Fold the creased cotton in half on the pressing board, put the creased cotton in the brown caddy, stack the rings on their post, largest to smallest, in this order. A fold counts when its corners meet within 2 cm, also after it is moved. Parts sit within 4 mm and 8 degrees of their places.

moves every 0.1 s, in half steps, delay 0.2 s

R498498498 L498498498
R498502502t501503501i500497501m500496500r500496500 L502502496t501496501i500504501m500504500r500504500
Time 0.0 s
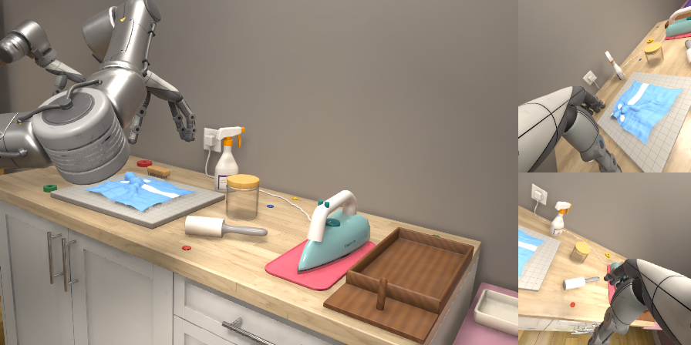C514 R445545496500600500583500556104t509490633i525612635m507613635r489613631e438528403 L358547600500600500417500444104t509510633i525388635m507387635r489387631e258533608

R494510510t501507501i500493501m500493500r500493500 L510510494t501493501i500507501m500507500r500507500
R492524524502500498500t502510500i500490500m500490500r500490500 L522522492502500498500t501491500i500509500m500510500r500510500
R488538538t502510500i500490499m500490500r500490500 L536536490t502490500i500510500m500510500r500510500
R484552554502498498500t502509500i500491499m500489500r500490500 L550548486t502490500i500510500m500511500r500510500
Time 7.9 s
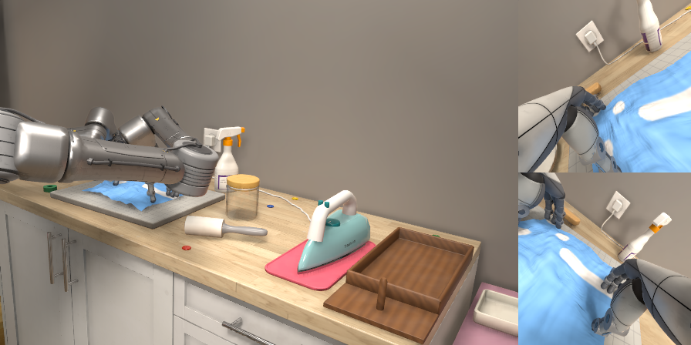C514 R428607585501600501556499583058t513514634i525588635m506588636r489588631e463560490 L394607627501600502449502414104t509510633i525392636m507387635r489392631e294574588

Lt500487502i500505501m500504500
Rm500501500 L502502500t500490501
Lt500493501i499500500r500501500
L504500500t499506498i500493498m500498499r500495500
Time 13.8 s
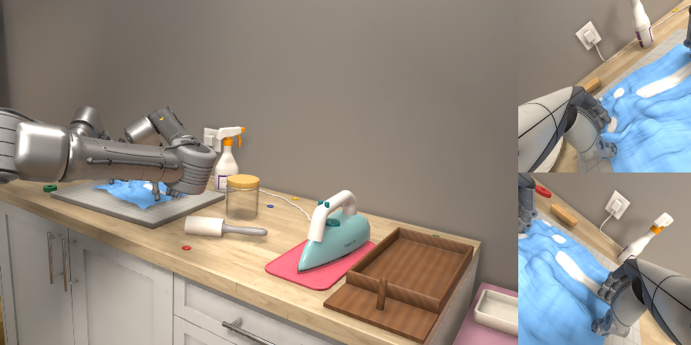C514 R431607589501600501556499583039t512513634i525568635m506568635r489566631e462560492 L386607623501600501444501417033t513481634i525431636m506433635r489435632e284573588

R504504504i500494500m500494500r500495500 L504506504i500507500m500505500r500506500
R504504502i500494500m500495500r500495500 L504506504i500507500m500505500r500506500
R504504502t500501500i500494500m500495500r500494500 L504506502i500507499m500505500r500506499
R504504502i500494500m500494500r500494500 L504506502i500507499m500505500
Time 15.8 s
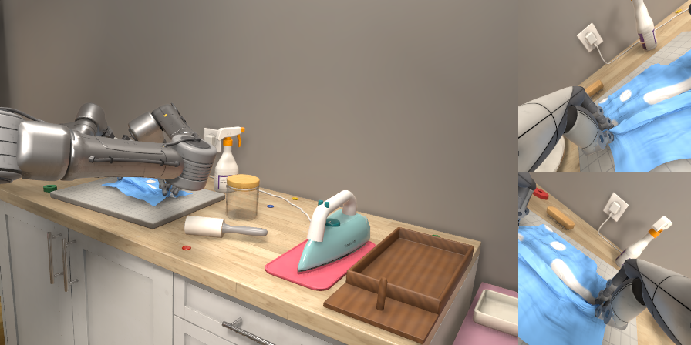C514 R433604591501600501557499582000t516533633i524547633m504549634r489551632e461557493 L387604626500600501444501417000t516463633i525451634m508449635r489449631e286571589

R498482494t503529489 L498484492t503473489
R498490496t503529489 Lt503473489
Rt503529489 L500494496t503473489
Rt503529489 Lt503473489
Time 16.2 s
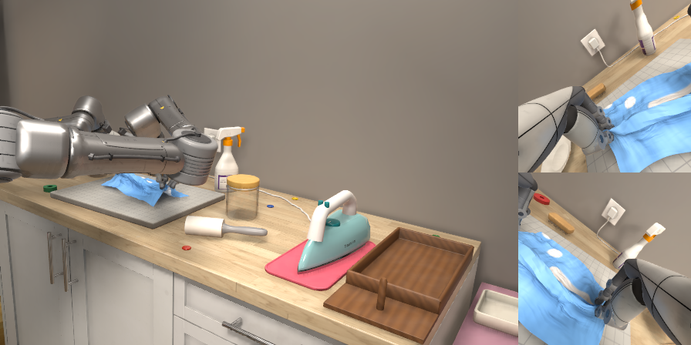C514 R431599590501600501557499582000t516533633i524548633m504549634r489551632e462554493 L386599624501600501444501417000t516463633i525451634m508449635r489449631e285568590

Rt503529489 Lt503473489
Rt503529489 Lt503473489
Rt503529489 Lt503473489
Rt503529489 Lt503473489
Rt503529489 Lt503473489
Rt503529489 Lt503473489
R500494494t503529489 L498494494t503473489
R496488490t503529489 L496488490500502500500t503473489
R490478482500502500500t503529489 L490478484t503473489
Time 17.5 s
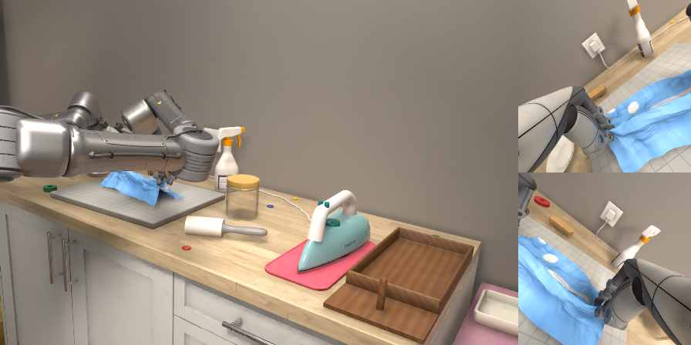C514 R429595587501600501558499582000t516533633i524548633m504549634r489551632e463552492 L384595621501600501442501418000t516463633i525451634m508449635r489449631e283566590

R480442466t503529489 L476440466500502500500t503473489
R484450472498502500500t503529489 L482450472498502500500t503473489
R488464480t503529489 L488464480t503473489
R494488490t503529489 L496488492t503473489
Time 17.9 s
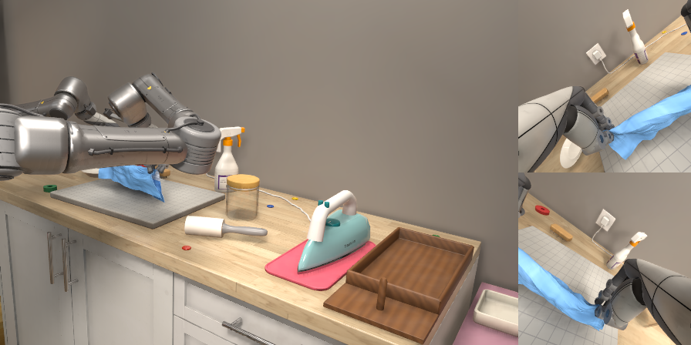C514 R424583580501600502560498580000t516533633i524548633m504549634r489551632e464547492 L379583614501600502440502420000t516463633i525451634m508449635r489449631e278560590

R502510502t503529489 L504510500t503473489
R512530512t503529489 L512530512t503473489
R518540520t503529489 L518540522t503473489
R522542528t503529489 L522542528t503473489
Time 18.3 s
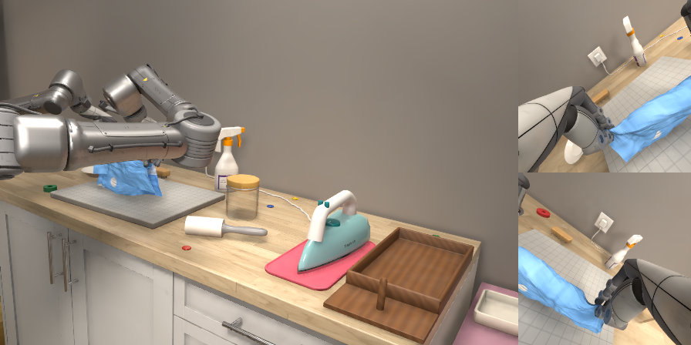C514 R423580578501600501561498579000t516533633i524548633m504549634r489551632e464545492 L378580612501600501439502421000t516463633i525451634m508449635r489449631e277559590

R526538532t503529489e492530504 L526538532t503473489
R530534534t503529489 L528534534t503473489
R530534534t503529489 L528532534t503473489
R528532534t503529489 L528530534t503473489
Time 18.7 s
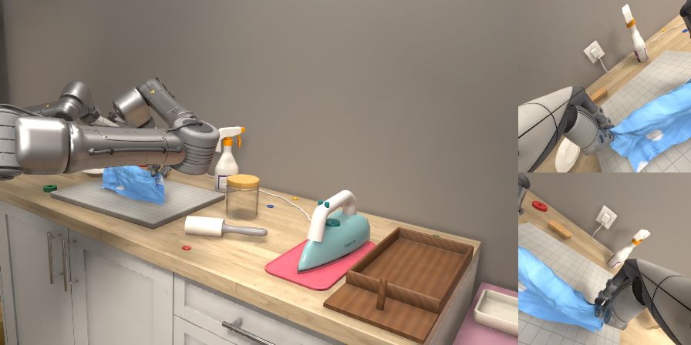C514 R427589584501600501561499580000t516533633i524548633m504549634r489551632e463549493 L382589619501600501439501421000t516463633i525451634m508449635r489449631e280563590

R526532532t503529489 L526530532t503473489
R522530528t503529489 L524530528t503473489
R520528526t503529489 L520530526t503473489
R520526524t503529489 L520526524t503473489
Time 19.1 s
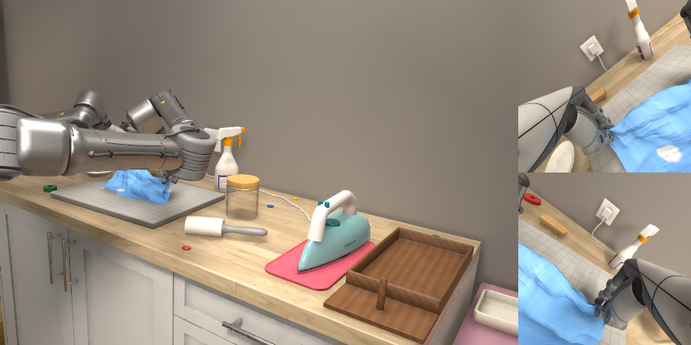C514 R434597593501600500561499580000t516533633i524548633m504549634r489551632e460553495 L389597627501600501439501421000t516463633i525451634m508449635r489449631e288567590

R520524522t503529489 L518524522t503473489
R518520518t503529489 L516520518t503473489
R514516514t503529489 L514514516t503473489
R510510510t503529489 L510508510t503473489
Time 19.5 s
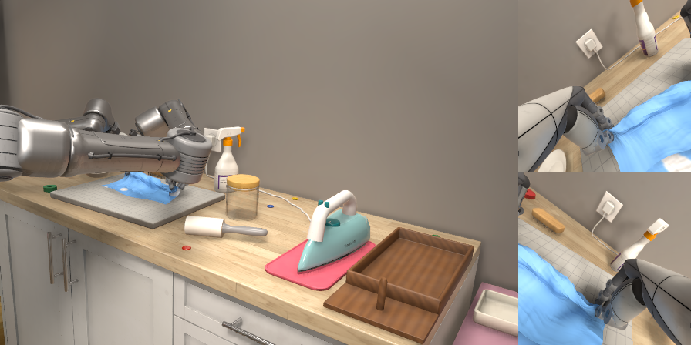C514 R438603598501600501561499580000t516533633i524548633m504549634r489551632e458555497 L393603632501600501439501421000t516463633i525451634m508449635r489449631e292569590

R506504506t503529489 L506502504t503473489
Rt503529489 L502500500t503473489
Rt503529489 Lt503473489
Rt503529489 L500498498t503473489
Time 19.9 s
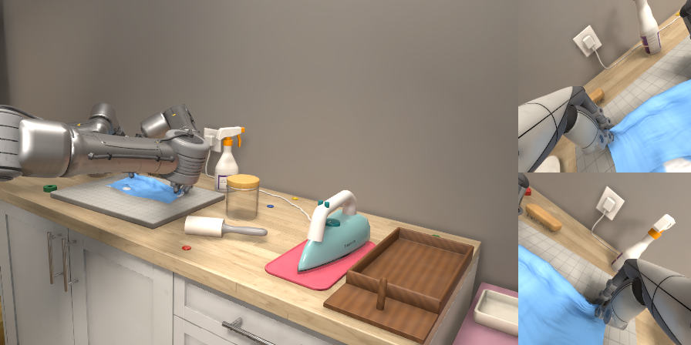C514 R440605601501600501561499579000t516533633i524548633m504549634r489551632e457556498 L395605635501600501439501421000t516463633i525451634m508449635r489449631e294570589

Rt503529489 Lt503473489
Rt503529489 Lt503473489
Rt503528490i496488494r500501500 Lt503474490i495513494m497508496r500499501
Rt501517494i500502500m502502499r500507501 L500496496t501485495i499499500m498499499r499491502
R500494498t499499499i503520503m502521502r500523502 L500494496t498505500i500482502m500480501r499478502
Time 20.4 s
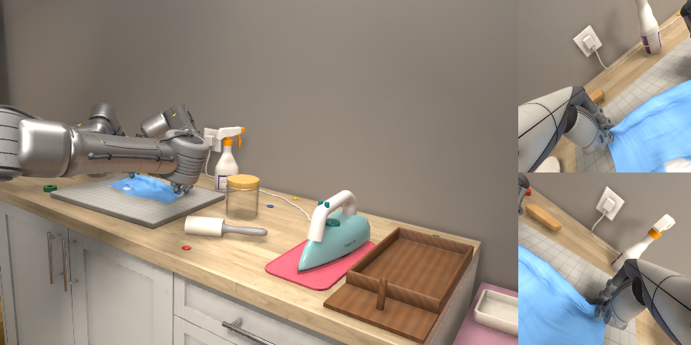C514 R440605601501600501561499580000t516533633i524548633m504549634r489551632e457556498 L395606636501600501439502421000t516463633i525451634m507449635r489449631e294571589

R500492498t498486501i501528502m501532503r500526501 L500490498t497518501i501469502m501469501r500474501
R500490496t497480502i500526501m501525501r500518499 L500488498t496523502i501472500r501477500
R500486496t498486501i498517499m500513499 L500486496t497515501i499483499m499486500r501489498
R498482494t499495500i499508499m500505499r500506499 L500482494t499505500r500496498
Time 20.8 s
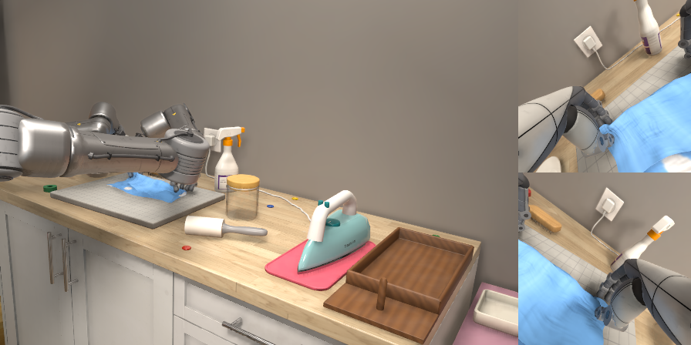C514 R440604601501600501561498580036t514523634i526574636m506578636r489577633e457555498 L395604636501600501439502421038t514476634i526423636m507422636r489421633e294570590

R498476494e498500502 L500476494i499499500e504484506
R498472492m500501500 L498472492
R494468488t500501500 L494468488
R492466486 L490466486
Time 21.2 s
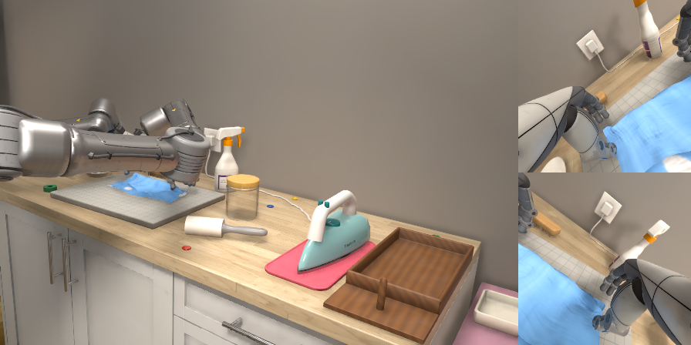C514 R440601601501600501561498580048t513518634i525582635m506582635r489582632e457554498 L395601635501600501439502421048t513481634i525417635m506417636r489418631e294568590

R492472486 L490472486
R494480488 L494480488
R496490492 L498488492
hold
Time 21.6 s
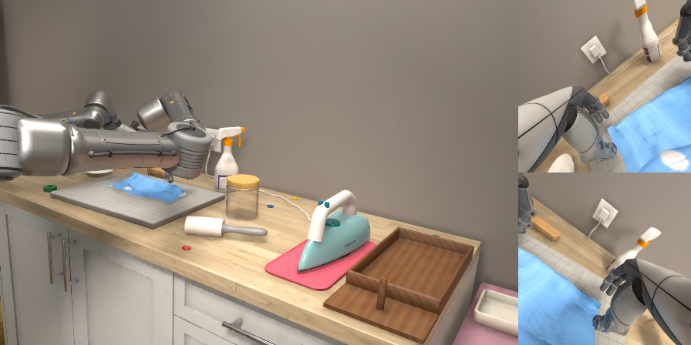C514 R438595599501600501561498579047t513519634i525582635m506582635r489583632e458552497 L393595633501600501439502421048t513481634i525418636m506417636r489417631e292565591

R500498496
hold
L500500496502500500500
L506508494506500496500
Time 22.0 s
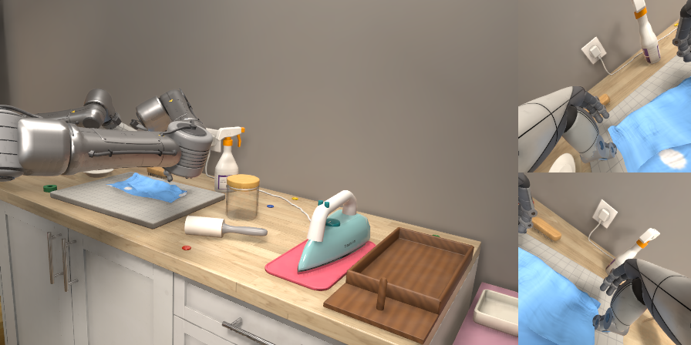C514 R438594598501600501561498580047t513519634i525582635m506582635r489583632e459551497 L393594633501600501439502421048t513481634i525418636m506417636r489417631e292565591

L514520490510500492500
L522532488514500490500
L522538488516500490500
L514534490510500492500
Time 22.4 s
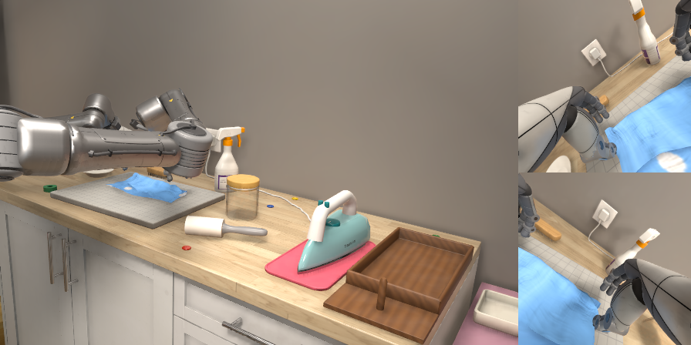C514 R438594598501600501561499580047t513519634i525582635m506582635r489583632e459551497 L395597632505600506440508421048t513481634i525418636m506417636r489417631e291567590

L506528494504500496500
L502524496
L500520496
L496510492
